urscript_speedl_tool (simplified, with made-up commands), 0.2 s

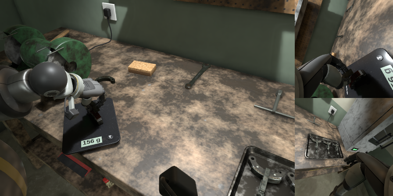R 115 282 35, 0 100 0, 98 0 19, 81, tips 13 -10 103, 18 89 104, 3 90 105, -11 90 102, -24 88 86. L -183 408 477, -24 93 29, -77 0 -64, 14, tips 13 -26 104, 20 -53 105, 5 -52 105, -8 -35 52, -18 -34 47. Camera 497, -3 63 78, 100 5 0

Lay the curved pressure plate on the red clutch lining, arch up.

right: speedl(in_tool([0.000, 0.000, 0.000, 0.00, 0.00, 0.00]), a=5)
right: rq_move(0)
right: set_thumb([0.000, 0.000, 0.000])
right: set_index([0.000, 0.000, 0.000])
right: set_middle([0.000, 0.000, 0.000])
right: set_ring([0.000, 0.000, 0.000])
right: set_little([0.000, 0.000, 0.000])
left: speedl(in_tool([0.018, 0.005, 0.034, -0.01, 0.00, -0.02]), a=5)
left: rq_move(255)
left: set_thumb([0.000, 0.000, 0.000])
left: set_index([0.000, 0.000, 0.000])
left: set_middle([0.000, 0.000, 0.000])
left: set_ring([0.000, 0.000, 0.000])
left: set_little([0.000, 0.000, 0.000])
